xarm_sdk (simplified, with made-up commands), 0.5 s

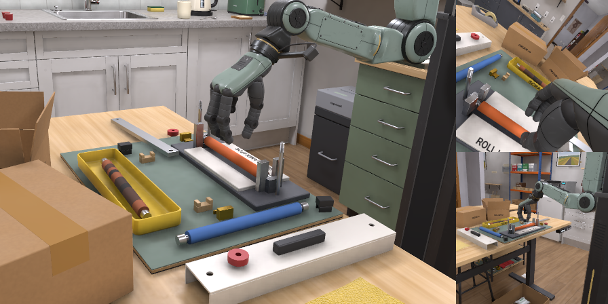R 507 140 95, 0 0 -100, 93 36 0, 31, tips 19 31 148, 31 81 150, 8 81 149, -13 48 79. Base. Camera 714 1079 421, -19 -91 -36, -98 18 5
arm.set_servo_cartesian([507.3, 139.7, 95.4, -179.9, -0.1, 111.0])
arm.set_gripper_position(227)
arm.move_thumb(18.9, 31.0, 148.5)
arm.move_index(31.3, 80.7, 150.0)
arm.move_middle(8.3, 81.1, 149.5)
arm.move_ring(-13.4, 48.1, 79.3)
base.move(0.0, 0.0, 0.0)

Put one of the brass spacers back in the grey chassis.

arm.set_servo_cartesian([507.4, 139.7, 97.5, -179.8, -0.2, 111.0])
arm.set_gripper_position(335)
arm.move_thumb(18.8, 11.9, 150.6)
arm.move_index(26.7, 103.0, 152.6)
arm.move_middle(6.8, 63.9, 132.0)
arm.move_ring(-13.4, 48.1, 79.4)
